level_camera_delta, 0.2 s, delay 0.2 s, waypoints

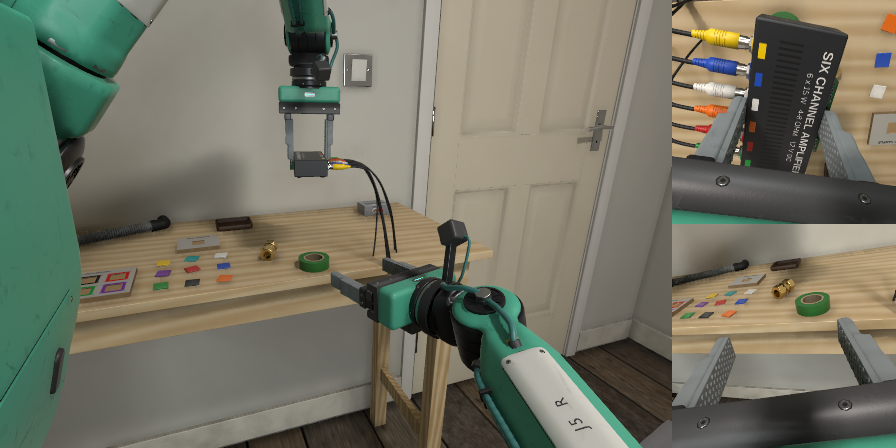R 43 246 530, -56 7 82, 83 1 56, 85. L -51 104 768, -2 100 -2, -99 -2 -12, 60. Camera 324, 0 31 95, 100 0 0

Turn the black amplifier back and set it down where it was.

R499500500500500500500 L504510570501545500490
